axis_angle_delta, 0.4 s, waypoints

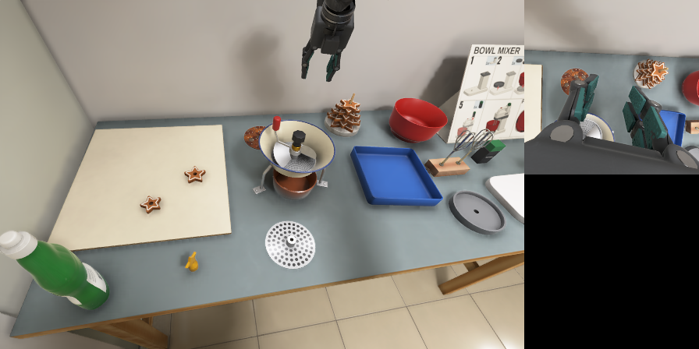R 794 -399 263, 31 -20 -93, -54 -84 1, 54. Base. Camera 314 38 555, 55 -35 -76, -45 -89 8

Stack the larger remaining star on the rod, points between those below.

position: -0.9 15.7 -0.2; rotation: 0.05 0.09 0.99 7.7
base: 0.0 0.0 0.0
